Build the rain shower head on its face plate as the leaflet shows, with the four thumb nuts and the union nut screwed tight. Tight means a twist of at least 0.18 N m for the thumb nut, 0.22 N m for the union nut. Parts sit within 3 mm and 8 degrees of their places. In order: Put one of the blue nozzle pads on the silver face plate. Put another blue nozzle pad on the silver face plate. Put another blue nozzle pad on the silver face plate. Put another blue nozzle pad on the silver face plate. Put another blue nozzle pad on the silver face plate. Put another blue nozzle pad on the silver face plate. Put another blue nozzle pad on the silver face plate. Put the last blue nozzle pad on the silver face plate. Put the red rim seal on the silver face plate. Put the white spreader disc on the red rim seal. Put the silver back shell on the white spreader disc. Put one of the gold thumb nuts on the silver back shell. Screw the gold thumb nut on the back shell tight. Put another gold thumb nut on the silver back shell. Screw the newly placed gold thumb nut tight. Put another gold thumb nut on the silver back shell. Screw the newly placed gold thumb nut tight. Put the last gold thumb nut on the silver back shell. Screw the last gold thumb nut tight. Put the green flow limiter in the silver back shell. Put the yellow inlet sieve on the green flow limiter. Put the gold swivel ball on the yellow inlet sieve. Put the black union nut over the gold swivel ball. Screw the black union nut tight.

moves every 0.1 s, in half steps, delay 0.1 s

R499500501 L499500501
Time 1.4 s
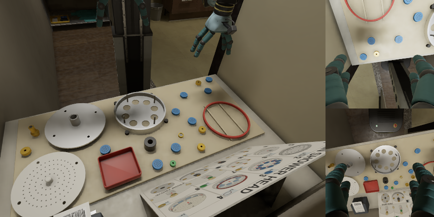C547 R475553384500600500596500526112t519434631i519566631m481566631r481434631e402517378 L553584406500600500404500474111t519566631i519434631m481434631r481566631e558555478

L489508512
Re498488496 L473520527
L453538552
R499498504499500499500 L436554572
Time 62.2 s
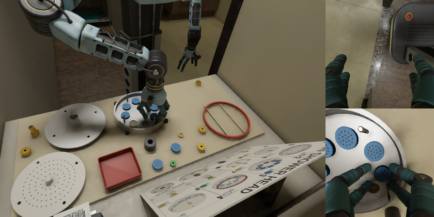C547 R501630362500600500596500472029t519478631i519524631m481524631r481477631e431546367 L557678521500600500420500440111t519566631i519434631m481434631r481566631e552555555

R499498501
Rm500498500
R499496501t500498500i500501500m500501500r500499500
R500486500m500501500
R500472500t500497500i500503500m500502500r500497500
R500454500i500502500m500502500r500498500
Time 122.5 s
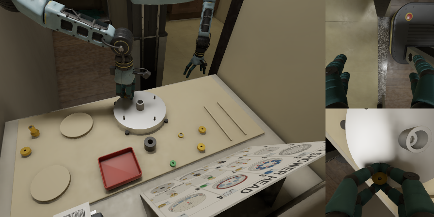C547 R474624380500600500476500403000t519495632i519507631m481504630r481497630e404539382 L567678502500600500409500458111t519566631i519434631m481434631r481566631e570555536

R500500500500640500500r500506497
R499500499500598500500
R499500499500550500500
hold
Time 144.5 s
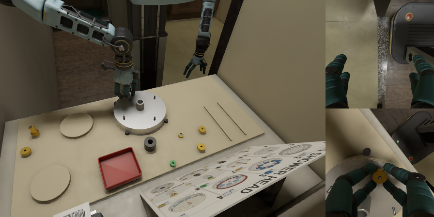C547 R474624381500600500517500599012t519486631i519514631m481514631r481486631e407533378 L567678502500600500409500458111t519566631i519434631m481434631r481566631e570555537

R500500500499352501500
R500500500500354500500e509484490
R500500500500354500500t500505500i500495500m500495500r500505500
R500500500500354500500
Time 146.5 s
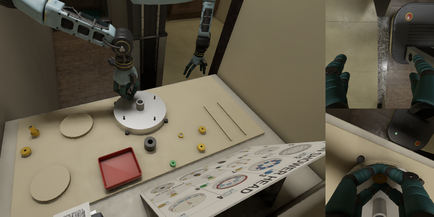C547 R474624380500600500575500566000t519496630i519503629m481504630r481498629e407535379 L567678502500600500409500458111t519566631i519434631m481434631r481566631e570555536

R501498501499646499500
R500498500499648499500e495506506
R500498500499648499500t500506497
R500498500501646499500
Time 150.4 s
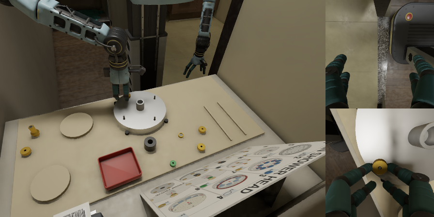C547 R470624380500600500514500401022t519481631i519519631m481510629r481488629e401536384 L567678502500600500409500458111t519566631i519434631m481434631r481566631e570555537

R500500503500514500500t500527485i500459473m500474481
R502498504500528500500t500527485
R502498507500538500500
R503498505500542500500
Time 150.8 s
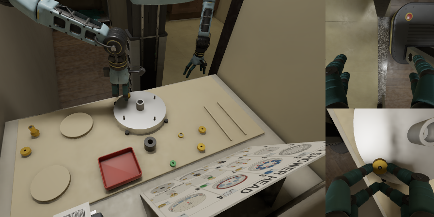C547 R469624380500600500507500400019t518483630i519518631m481504625r481494626e401536384 L567678502500600500409500458111t519566631i519434631m481434631r481566631e570555537

R503498505500542500500
R504498504500544500500
R506498505500544500500
R507498504499542499500
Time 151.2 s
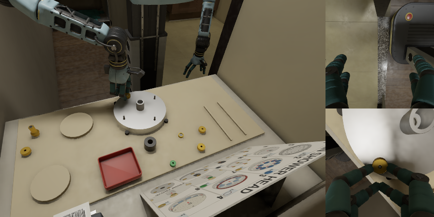C547 R469624382500600500482500402018t518483630i519518630m481504625r481494626e401537385 L567678502500600500409500458111t519566631i519434631m481434631r481566631e570555537

R506498502499530499500
R506498500
hold
hold
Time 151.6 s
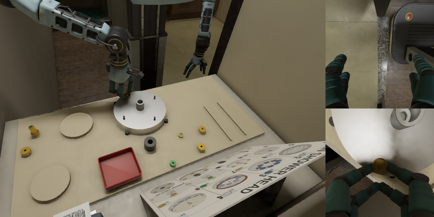C547 R469624382500600500465499406019t518483630i519518631m481504625r481494626e401537385 L567678502500600500409500458111t519566631i519434631m481434631r481566631e570555537

hold
R503498500500506500500
R503498500500510500500
R503498500501514499500t501526486i499459472
R503498500501516499500
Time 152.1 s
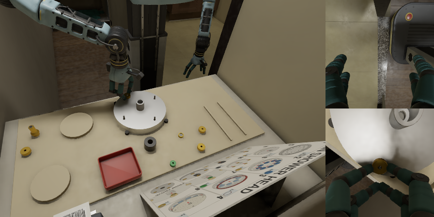C547 R470624383499600500462499407019t518483630i519518631m481504625r481494626e401537385 L567678502500600500409500458111t519566631i519434631m481434631r481566631e570555537

hold
hold
Ri499459472
Ri499459472
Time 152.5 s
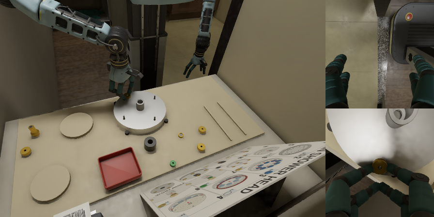C547 R470624383500600500457500410019t518483630i519518630m481504625r481494626e401537385 L567678502500600500409500458111t519566631i519434631m481434631r481566631e570555537

Ri499459472
Ri499459472
R501498499500506500500i498459472
R503498500500510500500i498459472
R503498500500514500500i498459472
R503498500499514499500i498459472
Ri498459472
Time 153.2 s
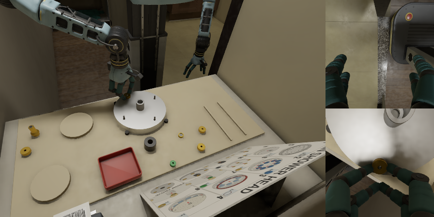C547 R470624383500600500452500412019t518483630i519518630m481504625r481494626e401537385 L567678502500600500409500458111t519566631i519434631m481434631r481566631e570555537

Ri498460472
R505498497500502500500i498460472
Ri498461472
Ri498461472
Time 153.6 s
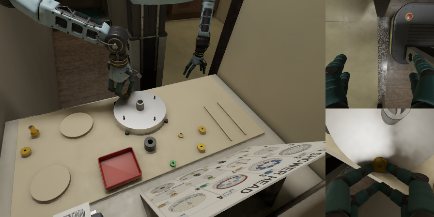C547 R469624383500600500450500414018t518483630i519517630m481504625r481494626e401537385 L567678502500600500409500458111t519566631i519434631m481434631r481566631e570555537

Rt501520491i498468482m500480487r500521487
Rt500507497i499488495m500493496r500507496
R507494495t500499500i500501500m500501500r500499500
R505484497t500497500i500503500m500503500r500497500
R505472497t501500500i500501500m500501500r500499500
R501466499t500499500i500501500m500502500r500498500
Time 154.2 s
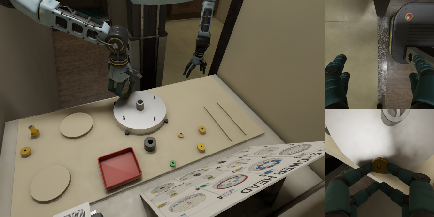C547 R470624383500600500450500414024t518480630i519520630m481506626r481492626e401537385 L567678502500600500409500458111t519566631i519434631m481434631r481566631e570555537

R497466497500498500500t500502501i500498501m500511505r500491505
R479476481500488500500t500505499i500490497m500500501r500502501
R458488460500474500500t500502501i500498501m500509504r500493504
R431496430500458500500t500504499i500492498m500496499r500505499
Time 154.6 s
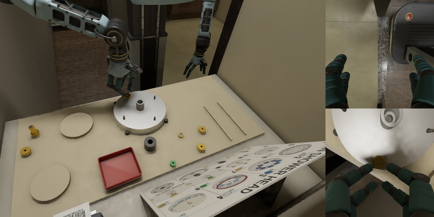C547 R469618382500600500451500413019t518482630i519518630m481512629r481487629e399534386 L567678502500600500409500458111t519566631i519434631m481434631r481566631e570555537

R410498409500446500500t500499501i500503501m500507502r500494502
R393500394500438500500i500503501
R384500386499432501500
R381500384499428501500
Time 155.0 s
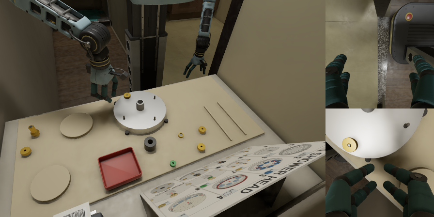C547 R455618368500600500478501402016t518483631i519516630m481516630r481485631e393527393 L567678502500600500409500458111t519566631i519434631m481434631r481566631e570555537

R381500381499428501500
R381500381499428501500
R381500381499428501500
R381500384497428500500
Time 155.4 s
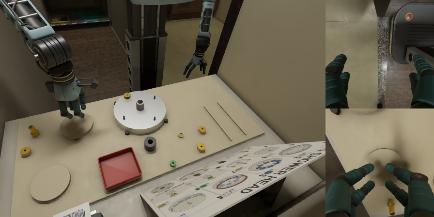C547 R434618348500600501521501402019t518482631i519518631m481518631r481483631e391524396 L567678502500600500409500458111t519566631i519434631m481434631r481566631e570555537

R383500385497428500500
R392502393499434501500
R405502405499440501500e534526455
R429506426499454501500
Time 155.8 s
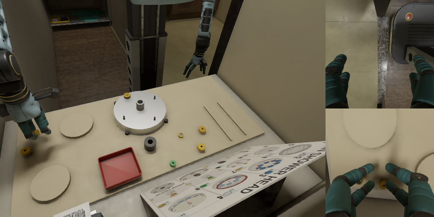C547 R413618327501600501559500419019t518482631i519518631m481518631r481482631e394527392 L567678502500600500409500458111t519566631i519434631m481434631r481566631e570555537

R450510451497466503500
R474510475
hold
hold
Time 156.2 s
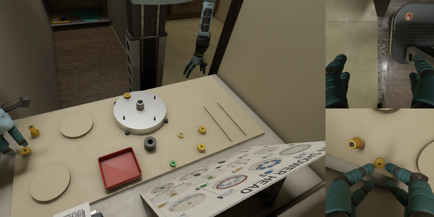C547 R403620317501600500576500434019t518482631i519518631m481518631r481482631e399531385 L567678502500600500409500458111t519566631i519434631m481434631r481566631e570555536

R501500501
hold
hold
R507520507
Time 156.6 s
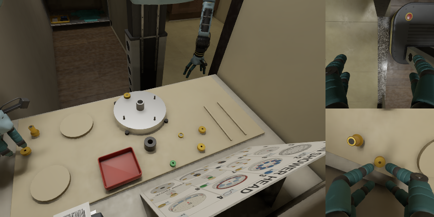C547 R402620317500600500576500435019t518482631i519518631m481518631r481482631e399531385 L567678502500600500409500458111t519566631i519434631m481434631r481566631e570555536

R512540513500498500500
R514552515
R509550511
R506538505
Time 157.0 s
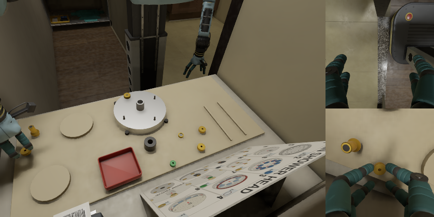C547 R404627318500600500577500436019t518482631i519518631m481518631r481482631e400533384 L567678502500600500409500458111t519566631i519434631m481434631r481566631e570555536

R503526503t500505500i500495500m500496500r500505500
R501514501
Rt500505500i500495500m500496500r500505500
Rt500505500i500495500m500496500r500505500
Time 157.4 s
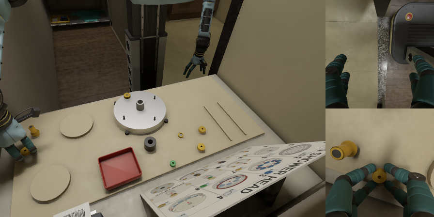C547 R404631319500600500577500436011t518487631i519514631m481515631r481486631e402535383 L567678502500600500409500458111t519566631i519434631m481434631r481566631e570555536

Rt500505500i500495500m500496500r500505500
Rt500505500i500495500m500496500r500505500
Rt500505500i500495500m500496500r500505500
Rt500504500i500495500m500496500r500505500
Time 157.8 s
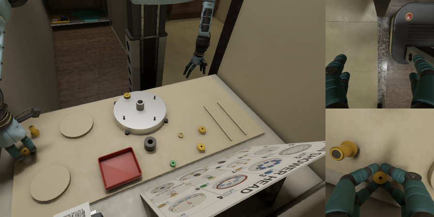C547 R404631319500600500577500436000t518492631i519509631m481511631r481492631e402536383 L567678502500600500409500458111t519566631i519434631m481434631r481566631e570555536

Rt500501499i500498499m500499499r500502499
Rt500504498i500493497m500494498r500506497
R500492500t500506497i500490495m500491496r500509495
R501480501t500504498i500493496m500494497r500506497
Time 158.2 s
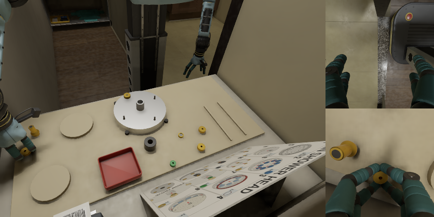C547 R404631319500600500577500436000t518494631i519507631m481509631r481494631e402536383 L567678502500600500409500458111t519566631i519434631m481434631r481566631e570555536

R501468501t500505498i500493497m500495498r500506498
R501462501m500495498
R510454509500490500500
R527442521500470500500
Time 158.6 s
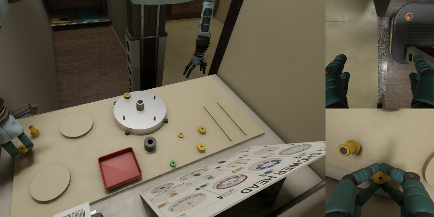C547 R404626319500600500577500436000t518494631i519507631m481509630r481495631e400533384 L567678502500600500409500458111t519566631i519434631m481434631r481566631e570555536

R549442538500442500500m500494498r500506497
R573454554500414500500t500505498i500491496m500493497r500507496
R590468567500394500500t500506498i500490496m500492497r500508496
R602478575501382501500t500506497m500491496r500508496
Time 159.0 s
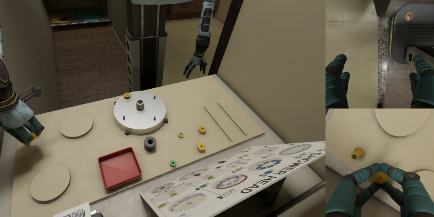C547 R413618325500600499595500468000t519494631i519507631m481509630r481495630e395528390 L567678502500600500409500458111t519566631i519434631m481434631r481566631e570555536

R607480579503376500500
R608482580503374500500
R607480582503372500500
R608482580503372500500
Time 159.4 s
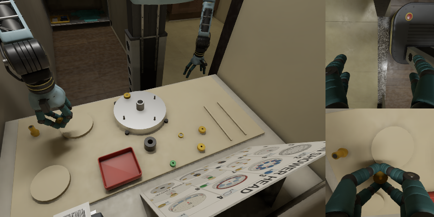C547 R431614338499600499592501539000t519494630i519507631m481508630r481496630e392525393 L567678502500600500409500458111t519566631i519434631m481434631r481566631e570555536

R608482580503372500500
R608482580501372499500
R608482580501374499500
R607480579501374499500e524516467
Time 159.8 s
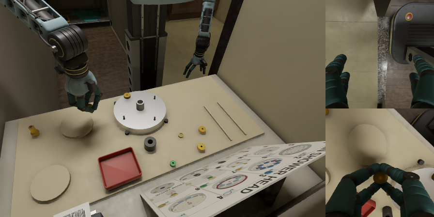C547 R450611352499600499538501592000t519494630i519507631m481508630r481496630e393525393 L567678502500600500409500458111t519566631i519434631m481434631r481566631e570555536

R607482579503374500500
R607480579500374500500
R605482580500374500500
R605480580500376500500
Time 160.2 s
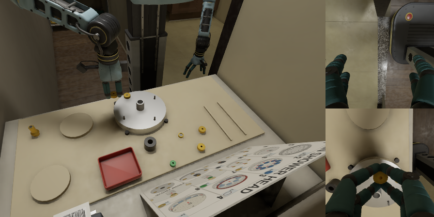C547 R468608365499600499464500593000t519495630i519506631m481508630r481496630e398529386 L567678502500600500409500458111t519566631i519434631m481434631r481566631e570555536

R605480577503376500500
R605480577503376500500
R601482573501380499500e598526440
R592482568500390500500
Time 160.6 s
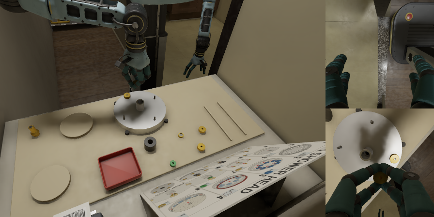C547 R487605379499600500410499543000t519495630i519506631m481508630r481496630e410536376 L567678502500600500409500458111t519566631i519434631m481434631r481566631e570555536

R574484558500410500500
R555488544501432499500
R534492528501458499500
hold
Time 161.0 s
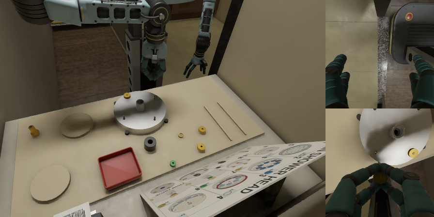C547 R500602388499600500400499492000t519495630i519506631m481508630r481496630e426539368 L568678502500600500409500458111t519566631i519434631m481434631r481566631e570555536

Rt500505498i500492496m500493497r500506497
R499500501501498499500t500504499i500493497m500495498r500505498
hold
hold
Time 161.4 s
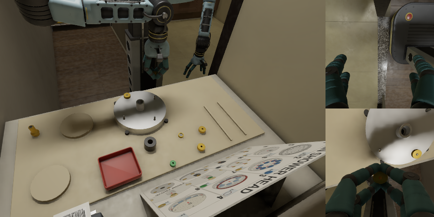C547 R501602389500600500401500486000t519494631i519506631m481508630r481495630e429539367 L567678502500600500409500458111t519566631i519434631m481434631r481566631e570555536

hold
R500504500 L500504500
R500516500e501518499 L500516500e500518500
R499534501e501536499 L499536501e500536500
R499552501e500552500 L499552501e500552500
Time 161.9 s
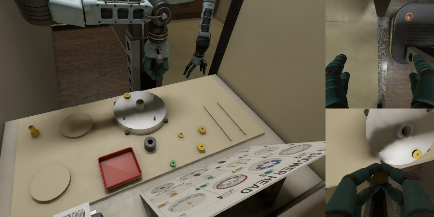C547 R501603389500600500401500486000t519494631i519507631m481508630r481495630e428540367 L568679502500600500409500458111t519566631i519434631m481434631r481566631e570556536

R499560501e500556500 L500560500e500558497
R500562500e501556501 L500560500e498560496
R500552500e500552500 L500554500e499554499
R499536501e500544500 L499538501e502540504
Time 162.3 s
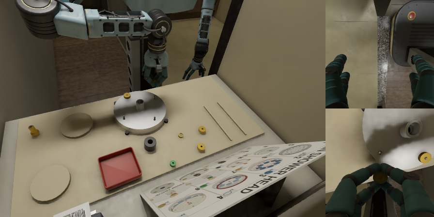C547 R501613389500600500401500486000t519494631i519507631m481508630r481495630e428549367 L568689502500600500409500458111t519566631i519434631m481434631r481566631e570565536

R499518501
hold
L500500500
hold
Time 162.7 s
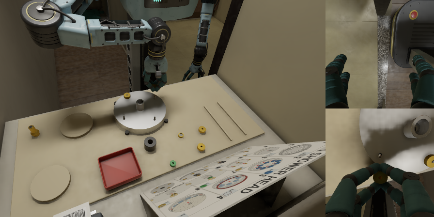C547 R501617389500600500401500486000t519494631i519507631m481508630r481495630e428554367 L567694502500600500409500458111t519566631i519434631m481434631r481566631e570570537

hold
hold
R503502479499506499500
R505504459497512500500
R506506454499516501500
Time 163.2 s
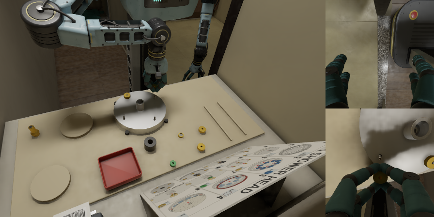C547 R501618387500600500401500488000t519494631i519507631m481508630r481495630e428554367 L568694502500600500409500458111t519566631i519434631m481434631r481566631e570570536

R504508466500516500500
R502510483500512500500
R500512494
R499514499
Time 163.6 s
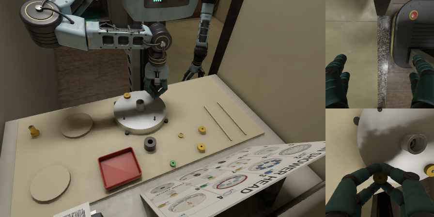C547 R502619382500600500400500496000t519494631i519507631m481508630r481495630e428554367 L568694502500600500409500458111t519566631i519434631m481434631r481566631e570570536

R500516500
R499518501
R499516501
R497514500
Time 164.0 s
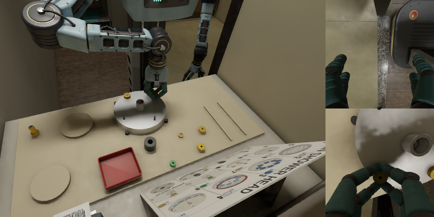C547 R502622382499600500400499497000t519494631i519507631m481508630r481495630e428555367 L568694502500600500409500458111t519566631i519434631m481434631r481566631e570570536

R497510500499508499500
R497506500499548499500
R497504500500596500500t500505497i500492496m500494497r500507497
R497502500500630500500t500506497i500491496m500493497r500507497
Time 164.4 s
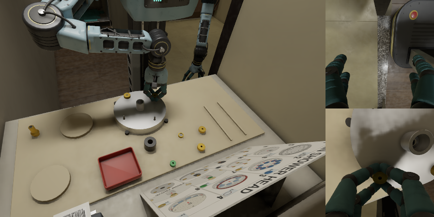C547 R502624381500600499401500512000t519494631i519506631m481508630r481496630e428556368 L568694502500600500409500458111t519566631i519434631m481434631r481566631e570570536

R499502501500644500500i500490496m500492497r500508496
R500502500500648500500i500493497
R500502500500648500500
R500502500500646500500
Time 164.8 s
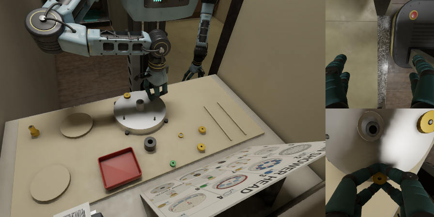C547 R502624381499600500443500582000t519496630i519503630m481508630r481496630e427560370 L568694502500600500409500458111t519566631i519434631m481434631r481566631e570570536

R499500501500646500500e496518510
R499500501500646500500
R499502501500648500500
R500502500500648500500
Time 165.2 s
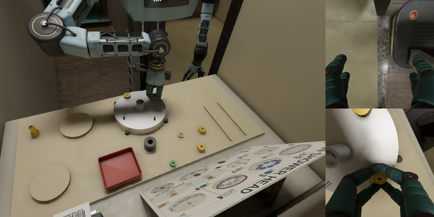C547 R502624382499600500528500596000t519496630i519503630m481508630r481496630e427564371 L568694502500600500409500458111t519566631i519434631m481434631r481566631e570570536

R500502500500646500500
R497500500500646500500
R499502501499646499500
R499502501499646499500
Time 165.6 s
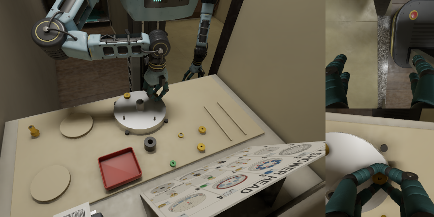C547 R502624381499600501592500540000t519496630i519503630m481508630r481496630e426568374 L568694502500600500409500458111t519566631i519434631m481434631r481566631e570570536

R500502500500646497500e497522516
R497502500501648499500
R499500501501648499500
R500500500500648500500
